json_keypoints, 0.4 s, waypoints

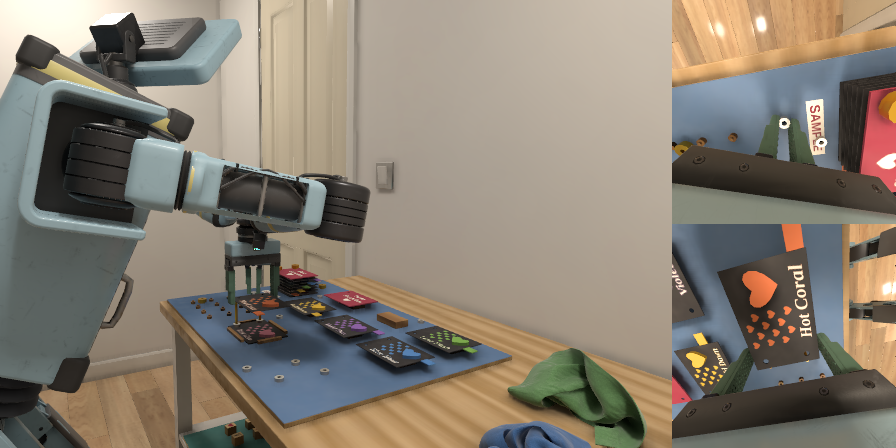R 359 11 85, 0 0 -100, -100 0 0, 87. L 471 290 23, 0 1 -100, 92 -39 -1, 14. Base. Camera -22 -947 358, 52 85 -11, 85 -53 1
{"right": {"points": [359.1, 10.6, 205.4, 412.2, 11.0, 85.2, 305.0, 10.9, 85.6]}, "left": {"points": [471.7, 288.7, 143.5, 486.8, 283.3, 23.3, 455.4, 296.7, 23.6]}, "base": [0.0, 0.0, 0.000]}

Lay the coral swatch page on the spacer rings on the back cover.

{"right": {"points": [359.0, 27.6, 200.3, 408.2, 27.8, 80.2, 309.4, 29.1, 80.4]}, "left": {"points": [471.2, 288.2, 143.1, 480.1, 285.9, 23.0, 461.7, 293.9, 23.2]}, "base": [0.1, 0.4, 0.001]}
